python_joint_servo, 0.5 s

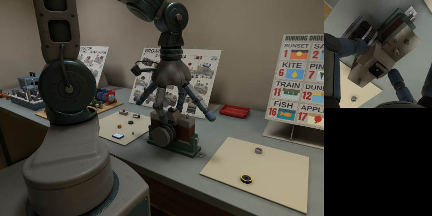R joints -54 83 -6 131 0 56 -30, 389 7 116, 0 0 -100, 100 3 0, 57, tips 0 -38 157, 125 0 138, 0 38 157, -124 0 138. Torso joints 533. Base. Camera -90 -313 350, 75 56 -35, 59 -81 -3
arm.servo_j([-0.938, 1.441, -0.112, 2.280, 0.000, 0.973, -0.532])
arm.gripper.move(0.057)
arm.move_thumb(0.000, -0.038, 0.157)
arm.move_index(0.125, 0.000, 0.138)
arm.move_middle(0.000, 0.038, 0.157)
arm.move_ring(-0.124, 0.000, 0.138)
torso.move(0.533)
base.move(0.000, 0.000, 0.000)

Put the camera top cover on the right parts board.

arm.gripper.move(0.031)
arm.move_thumb(0.000, -0.030, 0.157)
arm.move_index(0.123, 0.000, 0.139)
arm.move_middle(0.000, 0.029, 0.156)
arm.move_ring(-0.125, 0.000, 0.138)
